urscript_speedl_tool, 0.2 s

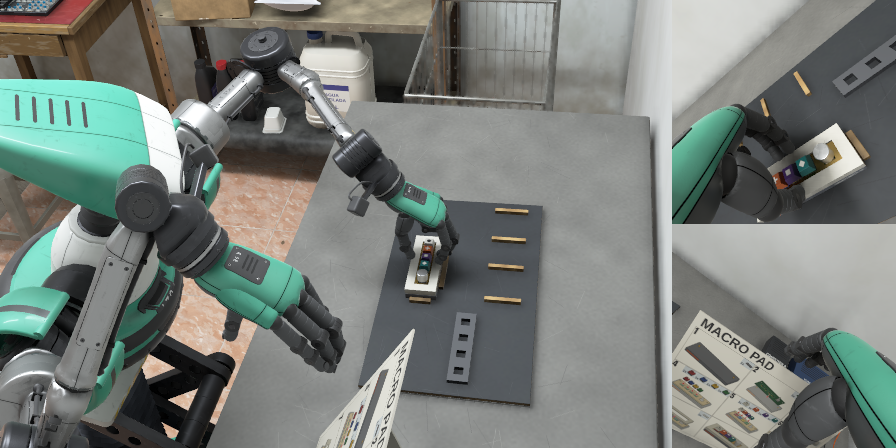R -126 691 630, 0 100 0, 97 0 -24, 96, tips 15 -12 123, 21 106 124, 4 106 125, -13 107 122, -28 104 102. L 52 1024 1106, 1 100 0, -98 1 21, 34, tips 15 -22 125, 23 -71 126, 6 -71 126, -10 -41 66, -21 -39 59. Base. Camera 1077, -6 65 76, 100 10 0

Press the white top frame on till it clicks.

speedl(in_tool([0.000, 0.000, 0.000, 0.00, 0.00, 0.00]), a=5) # right
rq_move(0) # right
set_thumb([0.000, 0.000, 0.000]) # right
set_index([0.000, 0.000, 0.000]) # right
set_middle([0.000, 0.000, 0.000]) # right
set_ring([0.000, 0.000, 0.000]) # right
set_little([0.000, 0.000, 0.000]) # right
speedl(in_tool([0.000, 0.000, 0.000, 0.00, 0.00, 0.00]), a=5) # left
rq_move(183) # left
set_thumb([0.000, -0.023, -0.002]) # left
set_index([-0.001, 0.012, -0.002]) # left
set_middle([0.000, 0.013, -0.002]) # left
set_ring([0.000, 0.000, 0.000]) # left
set_little([0.000, 0.000, 0.000]) # left
set_base([0.000, 0.000, 0.00])
